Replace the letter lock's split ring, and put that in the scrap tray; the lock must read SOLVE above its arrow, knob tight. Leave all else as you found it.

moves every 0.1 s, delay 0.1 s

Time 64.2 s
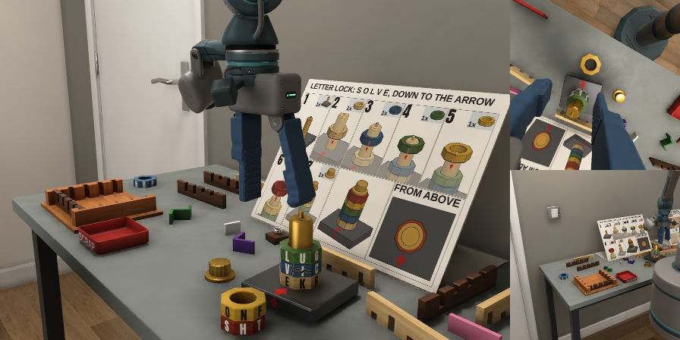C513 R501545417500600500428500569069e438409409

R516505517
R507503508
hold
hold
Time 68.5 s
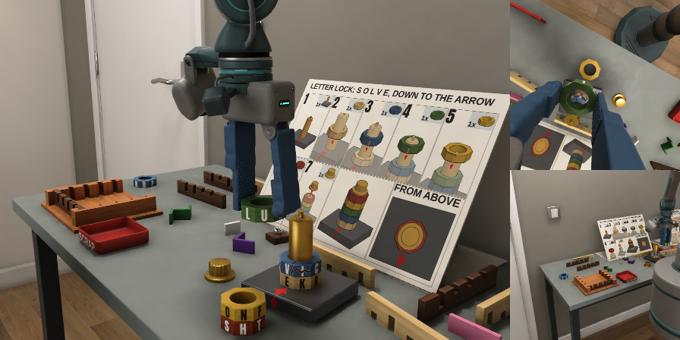C513 R495548410501600501428500570053e437408407

R486532488
R494530495499499500500
R497520499
R498509501
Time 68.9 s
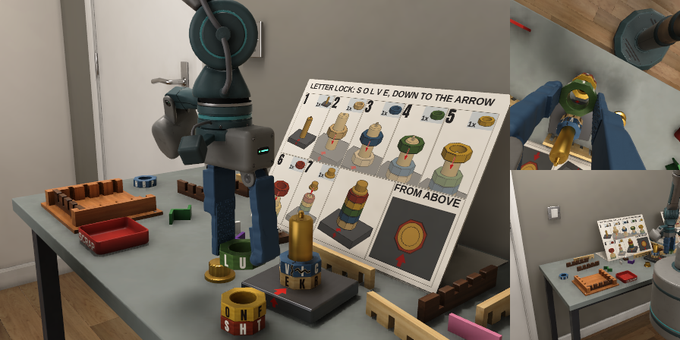C513 R490561405500600500428500569053e442412404

hold
hold
hold
R500505500501500500500
R501512500
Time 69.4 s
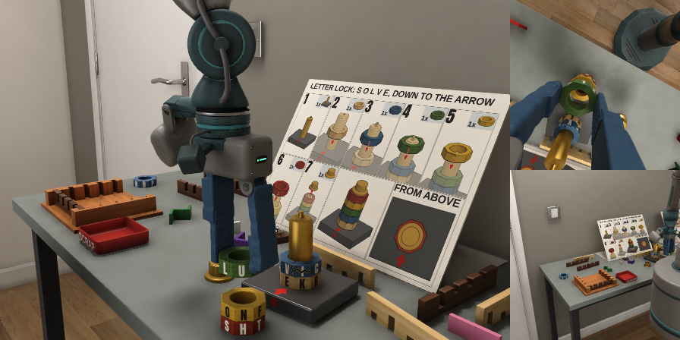C513 R490562406500600500428500569053e444414404

R501517500
R500518500
R499514500
R499509500
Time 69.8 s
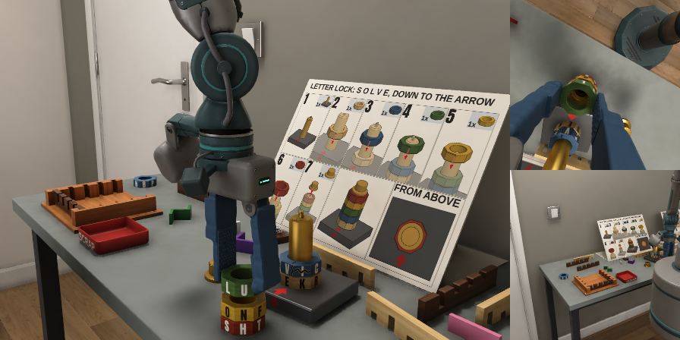C513 R491569406500600500428500569053e449419404

hold
R499500501
hold
hold
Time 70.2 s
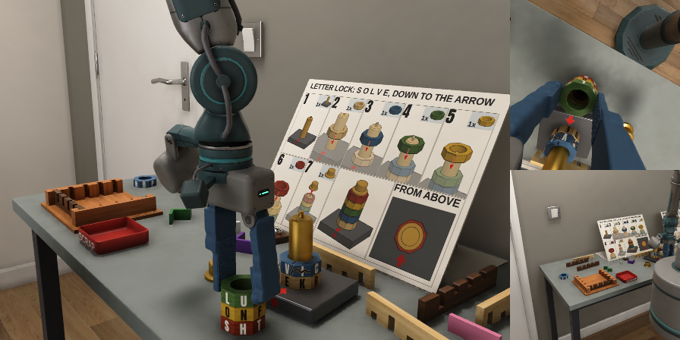C513 R491571405500600500428500569053e450421404

R499500500500500500514
R499500500500500500511
hold
hold
hold
